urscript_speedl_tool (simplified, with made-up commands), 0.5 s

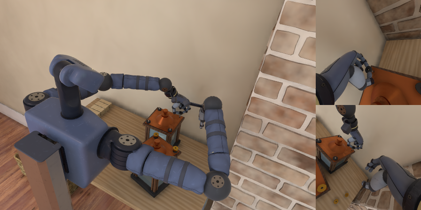R 263 790 921, 1 100 6, 19 -6 98, 38, tips 15 21 124, 24 73 126, 6 74 126, -10 40 66, -21 39 59. L 193 919 1133, 0 100 -1, -96 0 -27, 8, tips 18 -30 107, 18 -63 108, 7 -43 63, -9 -41 58, -21 -39 53. Base. Camera 1994, 4 61 79, 100 -7 0

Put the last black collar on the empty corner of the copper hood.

right: speedl(in_tool([0.000, 0.000, 0.000, 0.00, 0.00, 0.00]), a=5)
right: rq_move(154)
right: set_thumb([0.000, 0.000, 0.000])
right: set_index([0.000, 0.000, 0.000])
right: set_middle([0.000, 0.000, 0.000])
right: set_ring([0.000, 0.000, 0.000])
right: set_little([0.000, 0.000, 0.000])
left: speedl(in_tool([0.000, -0.001, 0.006, 0.00, 0.00, 0.00]), a=5)
left: rq_move(255)
left: set_thumb([0.000, 0.000, 0.000])
left: set_index([0.000, 0.000, 0.000])
left: set_middle([0.000, 0.000, 0.000])
left: set_ring([0.000, 0.000, 0.000])
left: set_little([0.000, 0.000, 0.000])
set_base([0.000, 0.000, 0.000])
